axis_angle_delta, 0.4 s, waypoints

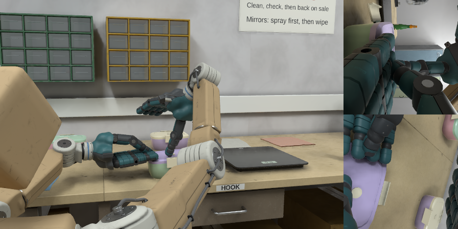R 758 -403 1042, 52 47 -71, 68 28 68, 156, tips 0 -93 182, 43 93 184, 14 93 184, -14 93 184, -43 93 184. L 724 -341 983, 14 -99 -3, -1 -3 100, 0, tips 0 -10 181, 43 -19 197, 14 -20 197, -14 -19 197, -43 -19 197. Camera -391 -198 1245, 97 -21 -13, -21 -98 0

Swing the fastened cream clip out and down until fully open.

right position: -1.2 -0.4 -0.6; rotation: 0.94 0.13 -0.30 0.7; thumb: 0.0 -0.7 -0.3; index: 0.0 0.0 0.0; middle: 0.0 0.0 0.0; ring: 0.0 0.0 0.0; little: 0.0 0.0 0.0
left position: 0.2 -0.1 -2.3; rotation: 0.87 0.49 0.02 1.6; thumb: 0.0 -3.0 -2.2; index: 0.0 0.4 0.0; middle: 0.0 0.4 -0.1; ring: 0.0 0.4 -0.1; little: 0.0 0.7 -0.1
